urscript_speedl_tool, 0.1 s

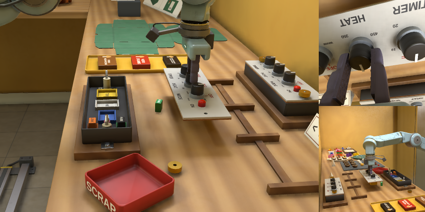R 82 299 836, 0 100 0, -12 0 99, 27. Camera 398, 1 42 91, 100 -3 0

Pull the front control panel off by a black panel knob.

speedl(in_tool([-0.022, -0.002, 0.094, 0.00, 0.00, 0.00]), a=5)
rq_move(255)
